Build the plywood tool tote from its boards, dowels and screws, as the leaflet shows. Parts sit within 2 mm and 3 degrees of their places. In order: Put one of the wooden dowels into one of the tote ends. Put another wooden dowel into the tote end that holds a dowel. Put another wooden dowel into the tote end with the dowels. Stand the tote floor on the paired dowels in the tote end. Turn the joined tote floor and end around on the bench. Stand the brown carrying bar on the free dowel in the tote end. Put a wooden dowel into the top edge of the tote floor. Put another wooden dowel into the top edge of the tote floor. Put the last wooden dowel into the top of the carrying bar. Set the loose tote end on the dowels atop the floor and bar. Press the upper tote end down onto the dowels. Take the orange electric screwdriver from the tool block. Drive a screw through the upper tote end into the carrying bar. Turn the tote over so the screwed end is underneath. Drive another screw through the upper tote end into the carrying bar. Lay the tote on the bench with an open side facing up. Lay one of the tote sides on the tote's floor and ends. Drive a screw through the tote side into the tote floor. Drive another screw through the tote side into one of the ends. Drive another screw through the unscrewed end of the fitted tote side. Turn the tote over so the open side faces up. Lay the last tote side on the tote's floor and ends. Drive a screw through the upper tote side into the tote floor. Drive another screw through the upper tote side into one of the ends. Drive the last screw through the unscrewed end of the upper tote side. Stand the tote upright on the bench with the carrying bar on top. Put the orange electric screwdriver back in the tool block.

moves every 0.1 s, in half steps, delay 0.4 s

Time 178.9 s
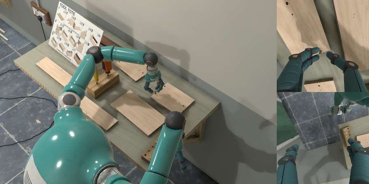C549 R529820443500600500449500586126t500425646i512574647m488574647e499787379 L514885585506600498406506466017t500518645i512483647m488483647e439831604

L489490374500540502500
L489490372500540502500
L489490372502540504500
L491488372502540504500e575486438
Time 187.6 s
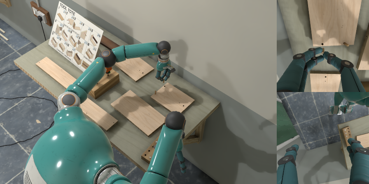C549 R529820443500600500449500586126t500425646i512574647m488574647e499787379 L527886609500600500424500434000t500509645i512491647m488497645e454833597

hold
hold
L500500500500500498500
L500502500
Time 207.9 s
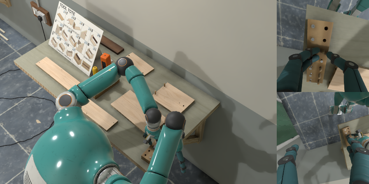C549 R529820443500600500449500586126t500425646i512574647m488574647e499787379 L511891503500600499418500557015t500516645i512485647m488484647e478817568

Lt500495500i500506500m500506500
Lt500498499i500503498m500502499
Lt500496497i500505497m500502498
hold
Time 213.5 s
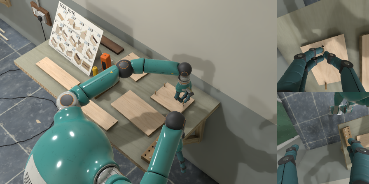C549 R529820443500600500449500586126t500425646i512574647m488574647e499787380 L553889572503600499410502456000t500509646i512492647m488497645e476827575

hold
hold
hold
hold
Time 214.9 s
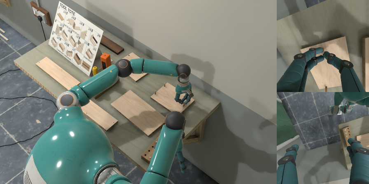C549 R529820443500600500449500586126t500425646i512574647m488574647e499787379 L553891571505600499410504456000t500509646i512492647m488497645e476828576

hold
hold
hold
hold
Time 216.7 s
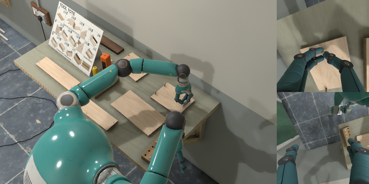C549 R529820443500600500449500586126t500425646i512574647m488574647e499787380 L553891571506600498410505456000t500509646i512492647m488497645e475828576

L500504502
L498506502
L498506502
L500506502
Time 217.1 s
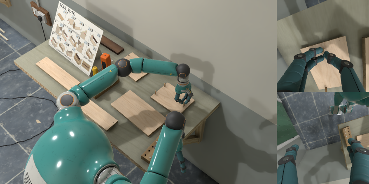C549 R529820443500600500449500586126t500425646i512574647m488574647e499787379 L553890571506600498410505456000t500509646i512492647m488497645e475828576

L500506500
hold
hold
L500504500
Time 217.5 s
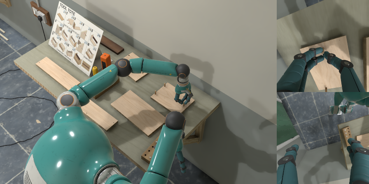C549 R529820443500600500449500586126t500425646i512574647m488574647e499787379 L553892571506600498410505456000t500509646i512492647m488497645e475829577

hold
L500504500
L500506500
hold
hold
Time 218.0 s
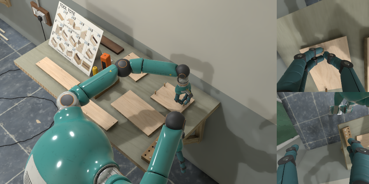C549 R529820443500600500449500586126t500425646i512574647m488574647e499787379 L553892571506600498410505456000t500509646i512492648m488497645e475829577

hold
Rt500498499i500502499m500502499
Rt500491495i500509496m500509496
Rt500482488i500519489m500519489
Rt500477483i500524484m500524484
Rt500481485i500520486m500520486
hold
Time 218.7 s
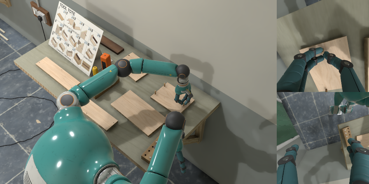C549 R529820443500600500449500586126t500424645i512575646m488575646e499787380 L553892571507600498410505456000t500509646i512492647m488497645e475829577

hold
Rt500499498
Ri500501499m500501499
hold
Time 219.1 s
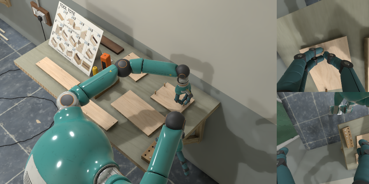C549 R529820443500600500449500586126t500400628i512599631m488599631e499787380 L553892571507600498410505456000t500509646i512492647m488497645e475829577

R506504500502500500500
R512508500508498500500
R520514500514496500500e514524480
R528520501518494500500e517532476
R534526507522492498500e527544473
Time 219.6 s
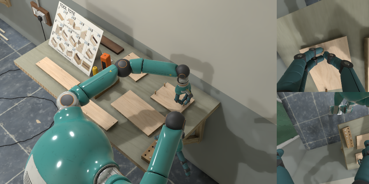C549 R529821443500600500449500586126t500399626i512602629m488602629e500788379 L553892571507600498410505456000t500509646i512492647m488497645e475829577

R540534515526488497500e535554471
R543540525528486497500e543562475
R541544539532482497500e552570481
R537546553532478497500e558576491
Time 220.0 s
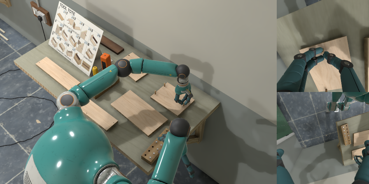C549 R535825444501599513445489583126t500399626i512602629m488602629e504795374 L553892571507600498410505456000t500509646i512492647m488497645e475829577

R531546571534474495500e566578505 Le500494498
R522546590534470493500e570578517
R506540606534464491500e573570534
R490536618532462489500e571564549
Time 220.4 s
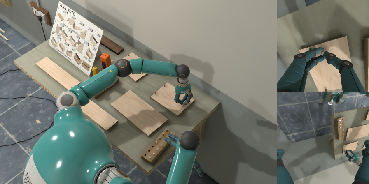C549 R543834452499594535435473571126t500399626i512602629m488602629e515809370 L553892571507600498410505456000t500509646i512492647m488497645e475829577

R473526625530460487500e569552565
R455518627530458487500e564544573
R439512625528458485500e556530579
R426510618526458483500e550524587
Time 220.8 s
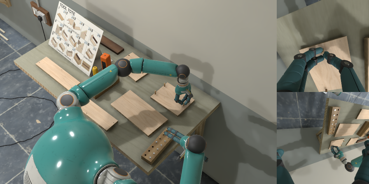C549 R545843475492583556418463543126t500399626i512602629m488602629e531825377 L553892571506600498410505456000t500509646i512492647m488497645e475828577

R416504606524458484500e542512585
R414504592520460486500e534506581
R418502576518466486500e524498576
R421502562516470488500e517496564
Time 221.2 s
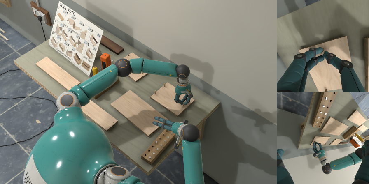C549 R533846502481572567406468508126t500399626i512602629m488602629e544833395 L553893571506600498410505456000t500509646i512492647m488497645e475828577

R433500545512474490500e511492554
R447504531508480492500e507492542
R462502521506488494500
R482502508504494498500
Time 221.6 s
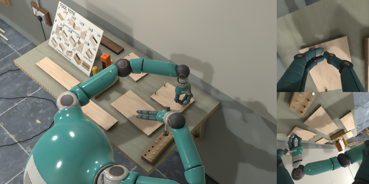C549 R515846520470566569404479479126t500399626i512602629m488602629e550833411 L553893571506600498410505456000t500509646i512492647m488497645e475828577

R494500502
hold
hold
Rt500502502i500497502m500497502 Lt500497499i500506497
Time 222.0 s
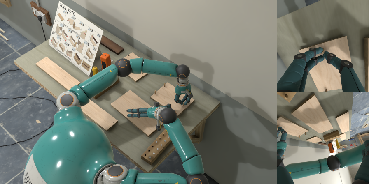C549 R506847525466564569407485468126t500399626i512602629m488602629e551832418 L553893571506600498410505456000t500509646i512492647m488497645e475828577

R502500500t500505505i500494504m500494504 Lt500499500i500503499
Ri500494504m500494504 Lt500501500i500499500m500499500
Rt500505504i500494503m500494503 Lt500502500i500498500m500498500
Rt500505505i500495503m500495503 Lt500503500i500497500m500496500
Rt500502501i500499500m500499500 Lt500504500i500496500m500495500
Rt500511507i500492505m500492505 L500500500t500508500i500492500m500490501
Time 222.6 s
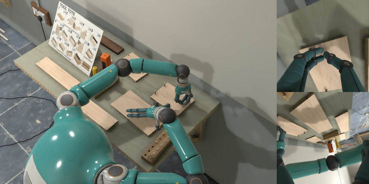C549 R506847525466564569407485468126t500401629i512598631m488598631e551832418 L553893571506600498410505456000t500509646i512491647m488497645e475828577

Rt500504502i500498501m500498501 Li500494499m500491501
Rt500511507i500492505m500492505 Lm500493501
Rt500496498i500501499m500501499 Lt500501500m500496501
Ri500502499m500502499
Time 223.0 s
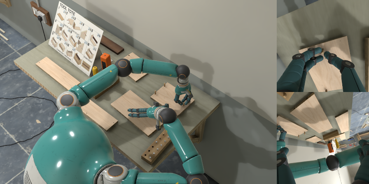C549 R506847525466564569407485468126t500406633i512593634m488593634e551832418 L553893571506600498410505456006t500513646i512487648m488493645e475828577

hold
Lm500499500
R496496508496498498500 L500496500i500501500
R488488520494496494500 L500490500
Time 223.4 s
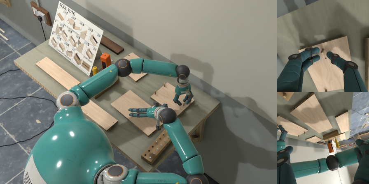C549 R506847525466564569407485468126t500412637i512589637m488589637e551832418 L553893571506600498410505456018t500518646i512483647m488484646e475828577

R475478541488490488500 L500480502500500498500
R465468561480486480500 L496468502
R454470581471482475500 L488452508498496492500
R444480595467478473500 L478434518496490486500
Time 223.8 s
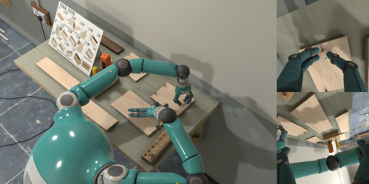C549 R506846526466566567407485467126t500408634i512591636m488591636e551830422 L553892571506600498410505456018t500518646i512483647m488483646e475828577

R438502601467476471500 L465416531492482478500
R438524599467478469500 L455404537487476470500
R444550593469480471500 L447396541487474466500
R448568587471480475500 L445396543487474464500
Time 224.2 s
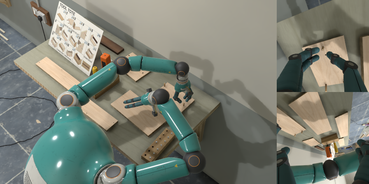C549 R498841540469580551410492458126t500408634i512591636m488591636e545818453 L552884572511599497411508454018t500518646i512483646m488483646e469822582

R454584579476482477500 L445394543487472462500e379470549
R458594573480484478500 L445394545485472462500e383474536
R461600565482486480500 L445392543485472462500
R465598559482488482500 L445392543485472464500
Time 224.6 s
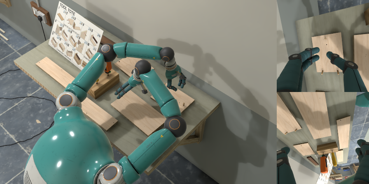C549 R486848560481595525417498444126t500408634i512591636m488591636e524812484 L543863581533594493424522439018t500518646i512483646m488483646e446813596

R475592545486490486500 L445396543487472464500
R483584530492494490500 L447396543487472464500
R490572518496496496500 L451404539487474466500
R496556508 L459416533489478470500
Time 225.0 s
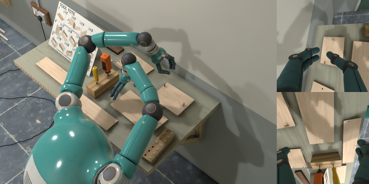C549 R478868574494600506424500434126t500408634i512591636m488591636e500820502 L532839590560580494448533422018t500518646i512483646m488483646e422809603

R500540504 L469438525492484478500
R502522502 L482462514496490486500
R500512500 L492482508
hold
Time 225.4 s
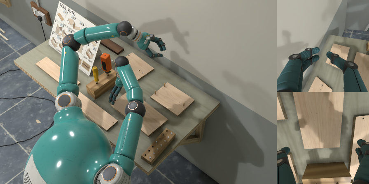C549 R475885580499600499428499431126t500408634i512591636m488591636e490830508 L521817599578562502474536410018t500518646i512483646m488483646e405810604

L500500500
hold
hold
R502502500
